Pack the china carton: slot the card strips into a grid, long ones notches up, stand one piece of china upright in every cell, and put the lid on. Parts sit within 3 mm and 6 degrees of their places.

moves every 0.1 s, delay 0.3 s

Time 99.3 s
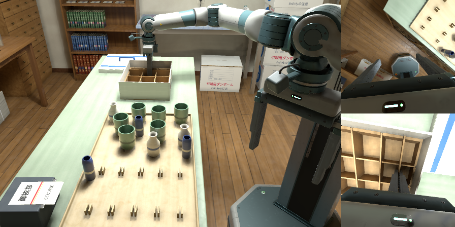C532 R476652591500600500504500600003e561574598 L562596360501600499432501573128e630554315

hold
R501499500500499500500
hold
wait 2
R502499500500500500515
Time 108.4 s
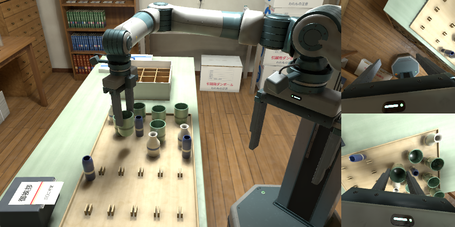C532 R465628448500600500542500591056e495560528 L562596360501600499432501573128e630554315

R518485560500506500500
R519493564500507500500
R520498565501507499500
R520499565501507499500
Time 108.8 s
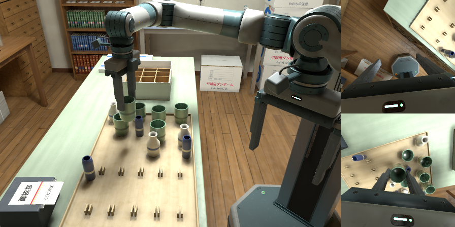C532 R467616456500600500544500590056e498557536 L562597360501600500432501573128e630554315

R521499565501507499500
R521498566500507500500
R521498566500507500500
R520498566500507500500
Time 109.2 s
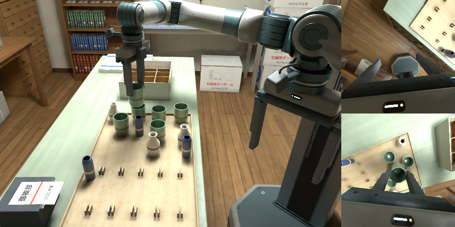C532 R473615477500600500551500586056e507560554 L562596360501600499432501573128e630554315

R520499566501507500500
R520499566501507499500
R520499565501507499500
R520498565501508500500e548514534
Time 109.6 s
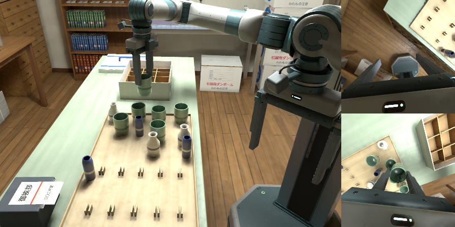C532 R479615499500600499558501582056e520564572 L562596360501600500432501573128e630554315

R520499565500507500500e549507532
R520499565500507500500e552497531
R520501564500507500500e553484529
R517504554501506500500e546484522
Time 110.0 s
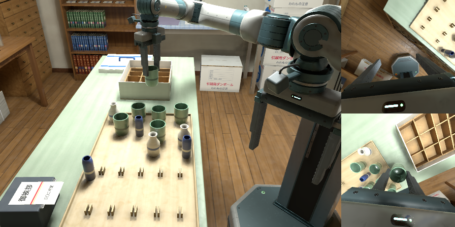C532 R484615520500600500564500577056e536568585 L562596360501600500432501573128e630554315

R513508542
R508508525501502500500
hold
hold
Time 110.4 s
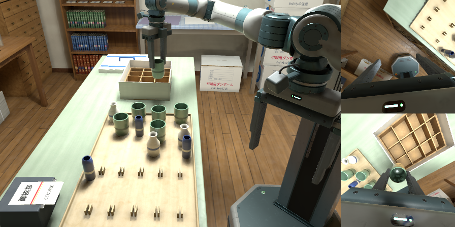C532 R490616541500600499570500572056e553566595 L562596360501600499432501573128e630554315

hold
hold
hold
hold
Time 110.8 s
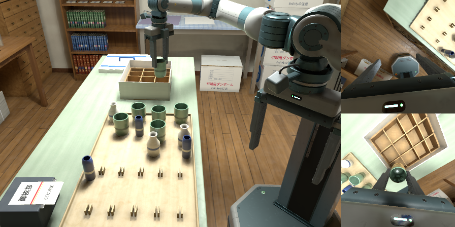C532 R492618547500600500571500570056e558565598 L562597360501600499432501573128e630554315

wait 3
R502508500
R502518500
R502530501
R502535501
R502539501e502504501 Le498500501
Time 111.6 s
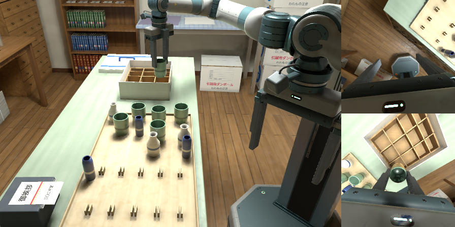C532 R492619547500600500571500570056e559565598 L562596360501600499432501573128e630554315

R502540500e502505501
R501536500e499505499
R501530500e499503500
R501522500
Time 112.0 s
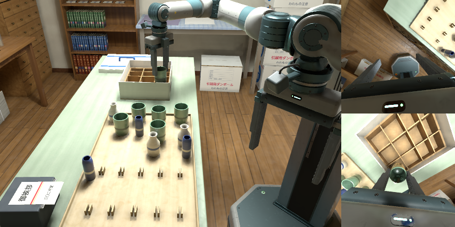C532 R492630547501600500571499570056e560565598 L562596360501600499432501573128e630554315

R502516499
hold
R501503500
hold
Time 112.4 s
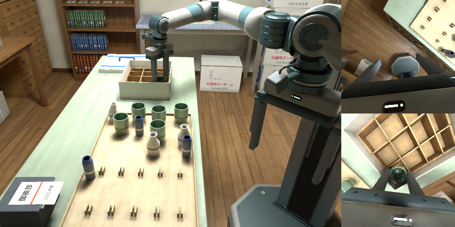C532 R492641547500600500571499570056e560566598 L562597360501600499432501573128e630554315

hold
hold
hold
R502499500500500500515
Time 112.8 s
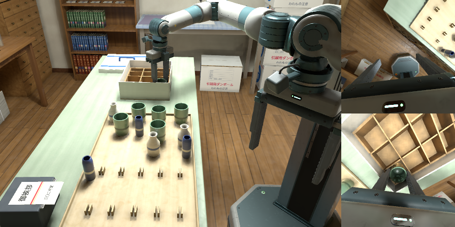C532 R492644547500600500571500570056e559566598 L562596360501600499432501573128e630554315

R502499500500500500506
hold
R501499500
hold
hold
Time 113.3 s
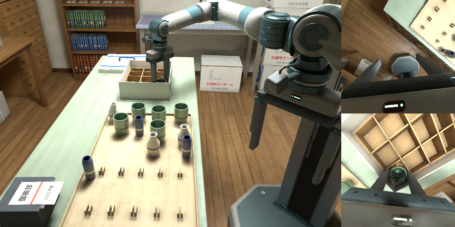C532 R492644547500600500571500570062e560566598 L562596360501600499432501573128e630554315

hold
R501491500
R501481500
R501468500
R501460496e497499499
R494461480e481500493
R487469460e463500485
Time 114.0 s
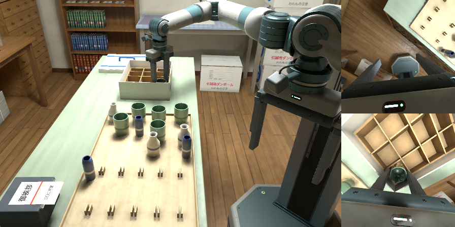C532 R492642547500600500571500570062e560566598 L562596360501600499432501573128e630554315

R480481443500499500500e447499476
R476490434e440499470
R476496432
R476498431500499500500
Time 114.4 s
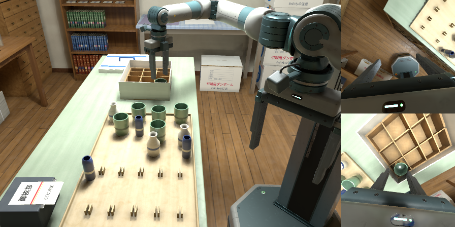C532 R490630542500600500571500570062e556566596 L562596360501600499432501573128e630554315

R476499431
R476498431499499501486
R476499431499499501500
R476499431
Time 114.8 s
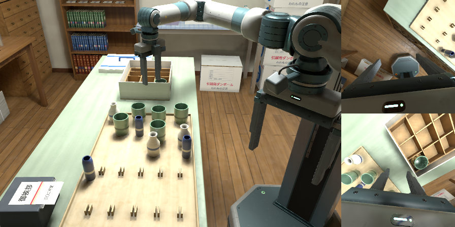C532 R482628521500600501571499571062e537565586 L562597360501600499432501573128e630554315

R476499431500499500500
R476498430
R476498430500498501500e457499439 Le498501501
R476499431e461498437
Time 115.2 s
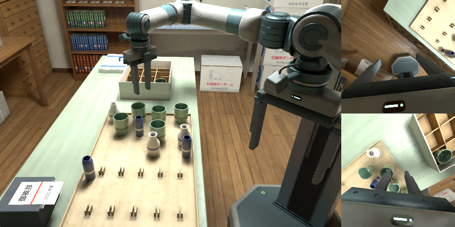C532 R474628498500600500570500572048e519565571 L562597360501600499432501573128e630554315

R476499431e465496436
R476498431499499501500
R476498431
R475498431
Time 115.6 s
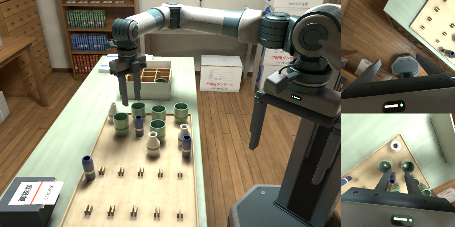C532 R466628476501600501569499573048e505565551 L562597360501600499432501573128e630554315

R475499431500499501500
R475499431
R476498431500499501500
R476498431
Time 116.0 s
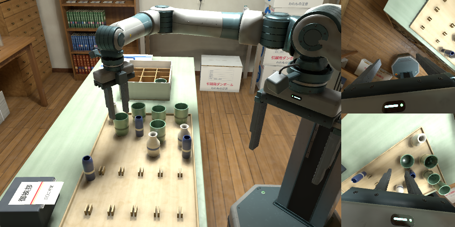C532 R458628453501600500568499573048e495564530 L562596360501600499432501573128e630554315

R476499431499499501500
R477501433
R480506443
R485510455500499502500
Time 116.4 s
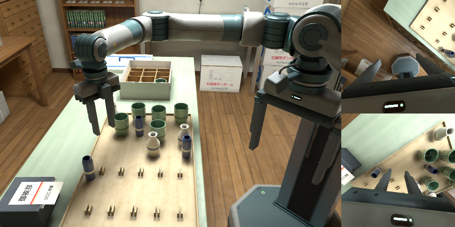C532 R450628431501600501567499574048e491564505 L562597360501600499432501573128e630554315

R491509474
R496505488
hold
hold
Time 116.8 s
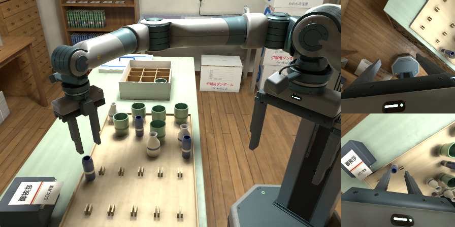C532 R443630411501600500567499574048e492564481 L562597360501600499432501573128e630554315

R501499500
hold
hold
hold
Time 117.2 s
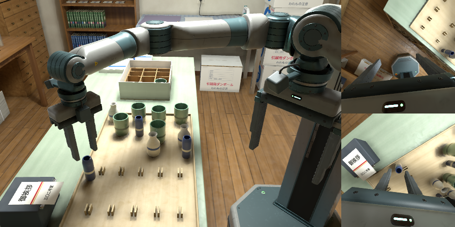C532 R442631408500600500566500575048e492565477 L562596360501600499432501573128e630554315

hold
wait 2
R502504502
R502511504
R502520504
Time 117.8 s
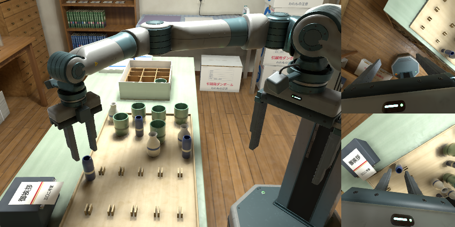C532 R441631407500600500566500575048e492565476 L562596360501600499432501573128e630554315

R502525503
R501525501
R502522501
R501513500
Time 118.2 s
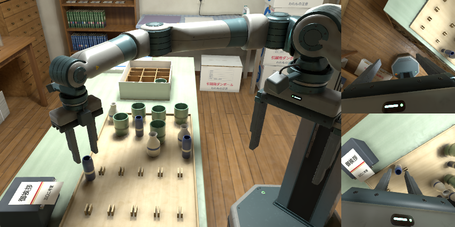C532 R442635408500600500566500575048e492567477 L562596360501600499432501573128e630554315

hold
hold
hold
R502499500500500500474
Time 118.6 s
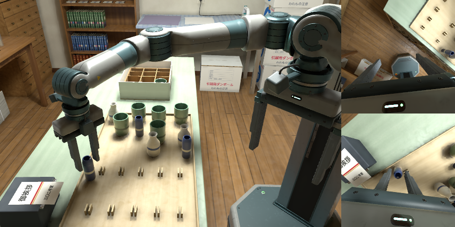C532 R442642408500600500566500575048e492571477 L562597360501600499432501573128e630554315

hold
hold
hold
hold
hold
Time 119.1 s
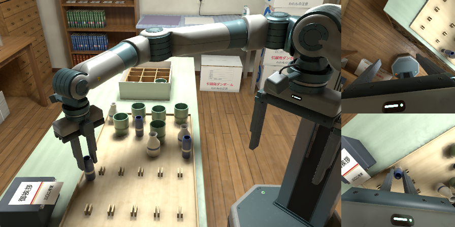C532 R442643408500600500566500575031e492571477 L562596360501600499432501573128e630554315

R502491501
R502482501
R501469500
R501462500
R502463500
R502471500
R502482501
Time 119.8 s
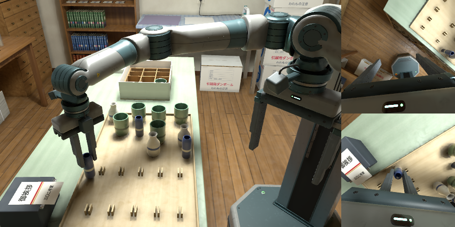C532 R442639408500600500566500575031e492569478 L562597360501600499432501573128e630554315

hold
hold
hold
hold
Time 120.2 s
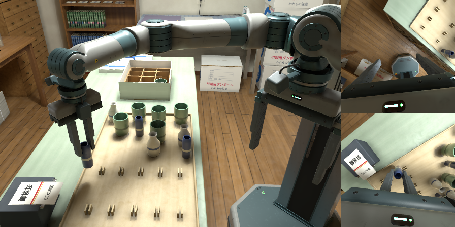C532 R442629408500600500566500575031e492564478 L562596360501600499432501573128e630554315

hold
hold
R502499500
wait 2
R502494501
R502488501
R502478501
R503471503
R507466518500501500500
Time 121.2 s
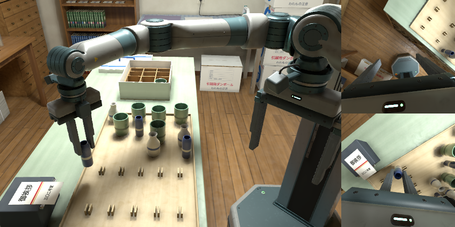C532 R442628408500600500566500575031e492564478 L562597360501600499432501573128e630554315

R512466536500502500500e496484539
R517475555500504500500e495488560
R520485565500505499500
R523495570500506499500
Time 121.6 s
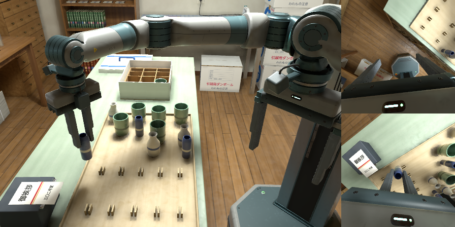C532 R442621410500600500566500575031e492560479 L562597360501600500432501573128e630554315

R523498571500506499500
R523499571500507499500
R523498571500507499500
R523498571500507499500
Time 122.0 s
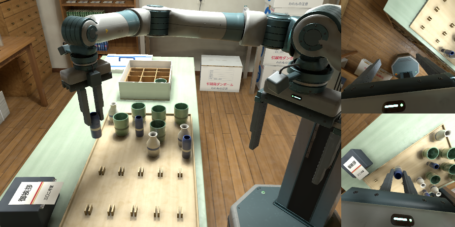C532 R447615428499600500570501571031e491557502 L562596360501600499432501573128e630554315

R523499572501506499500
R523499572501506499500
R523499571501506499500
R523499571500506499500
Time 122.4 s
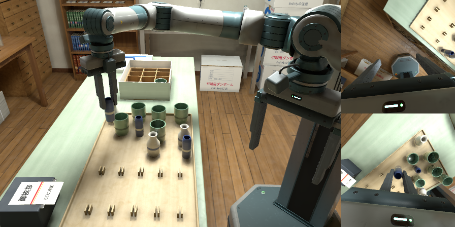C532 R454615451499600499575501566031e494559526 L562596360501600500432501573128e630554315

R523499571500506499500
R523499571500506499500
R522499571501506499500
R522498571501507500500
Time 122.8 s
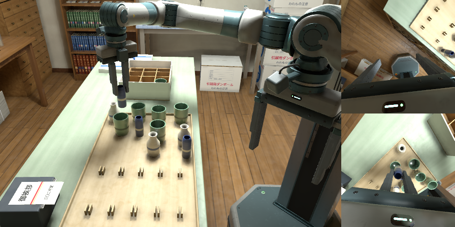C532 R460615475499600500580501561031e503561548 L562596360501600500432501573128e630554315

R522498571501507500500
R522498571500506500500
R522498571500506500500
R522498570500506500500e547509539 Le498500501
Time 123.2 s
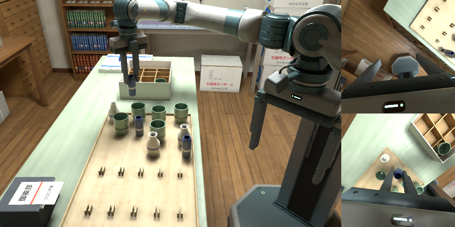C532 R467615498500600500584500555031e515563566 L562596360501600500432501573128e630554315

R523499570501507499500
R523499570500506499500
R523500570501506499500e549500530
R522499571500506500500e552489528 Le500499500
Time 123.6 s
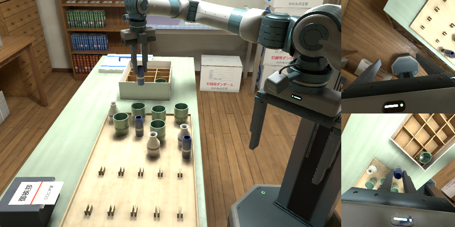C532 R473615521499600500587501549031e531565582 L562596360501600500432501573128e630554315

R522499571501506500500e552479525
R522498571501507500500e551478522
R522497570501506501500e548482518
R522497570500506501500e545490515
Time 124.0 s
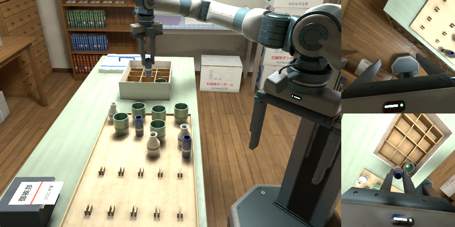C532 R480615544500600500590500543031e547566592 L562596360501600500432501573128e630554315

R522498571500506500500e540495512
R522498571500506500500e538498510
R522500569501506500500e533500508
R519505559501505500500
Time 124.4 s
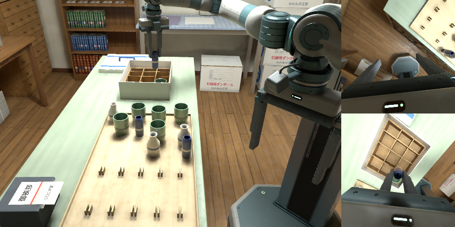C532 R486615567500600500593500536031e564560599 L562596360501600500432501573128e630554315

R515510546501504500500
R510509528
hold
hold
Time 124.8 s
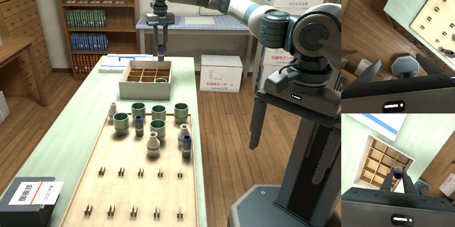C532 R492615589500600499595500530031e576560603 L562596360501600499432501573128e630553315

R502499501
hold
hold
hold
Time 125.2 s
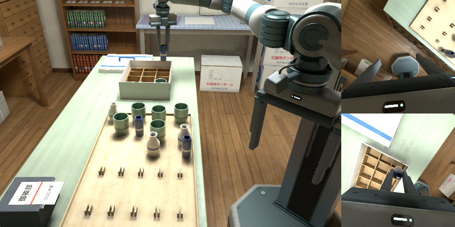C532 R494618597500600500596500528031e579560603 L562597360501600499432501573128e630553315

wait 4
R501499499
hold
hold
R501508499
R501518498
R501529498e500510500
R501536499500501501500e501514501
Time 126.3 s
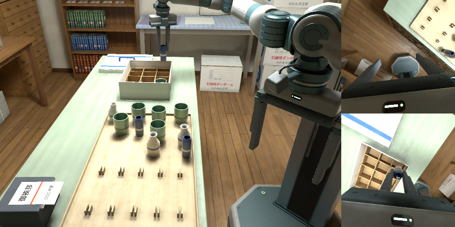C532 R494618597500600500596500528031e579560603 L562596360501600499432501573128e630553315

R502540500e501516501
R502540500e500514500 Le498499501
R502536500e499510500
R501529500e498509500 Le498501501
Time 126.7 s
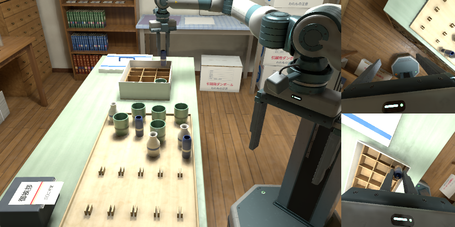C532 R494626596500600500596500528031e579563603 L562597360501600499432501573128e630554315

R501522500e496508499
R501516500 Le498500501
Re499502500
R502505500
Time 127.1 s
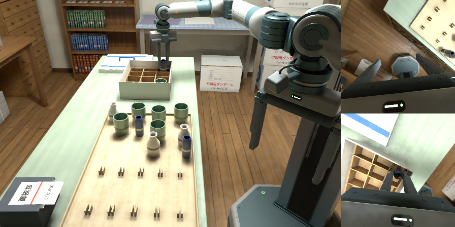C532 R494639596500600500596500527031e579566603 L562597360501600499432501573128e630554315

hold
hold
hold
hold
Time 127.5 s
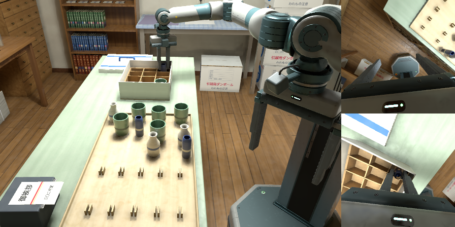C532 R494643596500600500596500527031e579568603 L562597360501600499432501573128e630555315

hold
R501499500500500500514
R501499500500500500505
hold
hold
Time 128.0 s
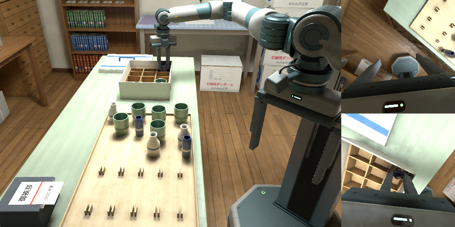C532 R494643596500600500596500527031e579568603 L562596360501600499432501573128e630554315

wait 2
R501491500
R501482500
R501469500
R501461496500499500500e500491500
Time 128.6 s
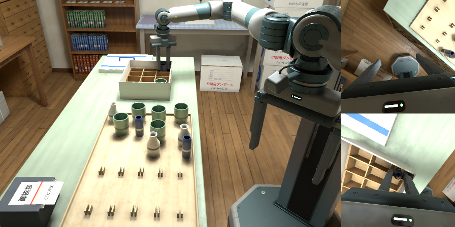C532 R494643596500600500596500527036e579568603 L562596360501600499432501573128e630555315

R501462480500494500500
R500470461500489500500
R500482444500483500500
R500491435500480500500e481497496
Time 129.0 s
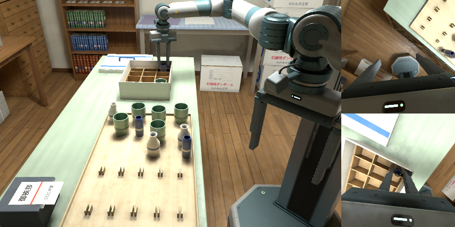C532 R494636596500600500596500527036e579565603 L562596360501600499432501573128e630554315

R500496432500477500500e477500495
R500498430499476499500e473502494
R500498430499476499500e469504493
R500499429499476499538
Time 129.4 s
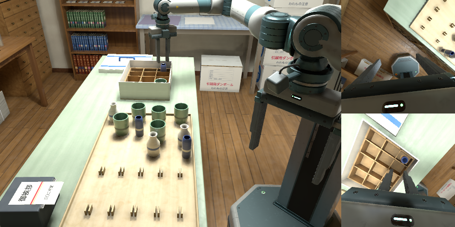C532 R494628581500600501591500542036e577563603 L562597360501600499432501573128e630554315

R499499430499476500500
R499499430499476500500
R500499430499477500500e454502482
R500499429499477500500e452503480
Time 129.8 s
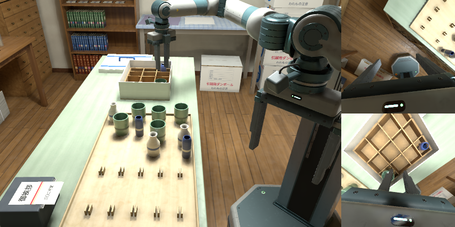C532 R494628559500600501576499565050e567564601 L562596360501600499432501573128e630554315

R500499430499476500500e449505476
R500498430499476500500
R500498430499476500500
R500499430500476500500
